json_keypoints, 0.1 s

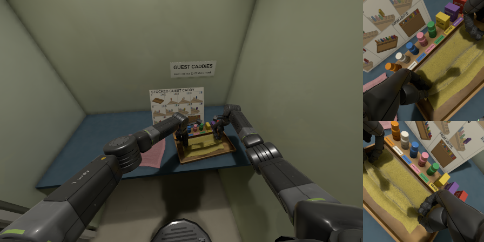R 562 -309 58, -48 -8 -88, 82 33 -47, 1, tips 15 38 124, 23 56 125, 7 54 125, -11 43 56, -22 42 51. L 523 -85 57, -48 -8 -87, -88 5 48, 0, tips 16 -47 125, 25 -61 127, 6 -62 125, -10 -43 56, -22 -42 51. Base. Head -6 43. Camera 77 -11 689, 73 -8 -68, -10 -99 0
{"right": {"points": [618.8, -299.4, 163.5, 552.9, -312.3, 63.5, 570.3, -305.2, 53.4], "thumb": [15.4, 38.4, 123.6], "index": [22.9, 55.9, 124.9], "middle": [7.0, 53.6, 125.3], "ring": [-10.5, 43.2, 55.7], "little": [-22.0, 41.8, 50.9]}, "left": {"points": [580.8, -74.6, 162.1, 514.5, -84.1, 62.1, 532.0, -85.0, 52.5], "thumb": [15.9, -47.2, 124.5], "index": [24.7, -61.2, 126.5], "middle": [5.5, -62.4, 125.2], "ring": [-10.5, -42.6, 55.9], "little": [-21.9, -41.8, 50.9]}, "base": [0.0, 0.0, 0.000], "head": [-0.104, 0.744]}

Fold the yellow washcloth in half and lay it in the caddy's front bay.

{"right": {"points": [614.6, -299.4, 150.2, 544.5, -313.1, 53.3, 560.3, -306.6, 43.0], "thumb": [17.4, 57.7, 115.5], "index": [21.2, 46.5, 121.2], "middle": [5.5, 42.5, 119.5], "ring": [-10.8, 43.5, 55.5], "little": [-21.5, 41.7, 50.9]}, "left": {"points": [576.5, -75.2, 149.1, 505.6, -85.3, 52.3, 522.6, -86.4, 42.0], "thumb": [17.9, -69.3, 114.9], "index": [21.5, -45.9, 121.7], "middle": [5.9, -53.1, 120.7], "ring": [-10.7, -42.4, 55.8], "little": [-21.3, -41.0, 51.3]}, "base": [-0.1, 0.2, 0.000]}
